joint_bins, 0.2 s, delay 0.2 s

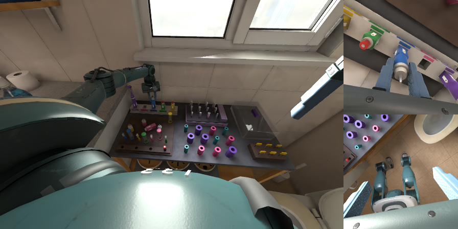R joints 133 39 -95 113 -51 98 -105, 328 -129 467, 0 0 -100, 0 -100 0, 110. L joints 71 47 -83 43 87 -76 -140, 555 483 99, 0 0 -100, -70 71 0, 25. Torso joints 444. Base. Head 32 47. Camera 97 42 604, 58 36 -73, 53 -85 0

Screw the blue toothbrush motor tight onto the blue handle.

128 128 128 128 128 128 128 255 129 128 124 128 131 129 191 93 128 128 128 128 128 128
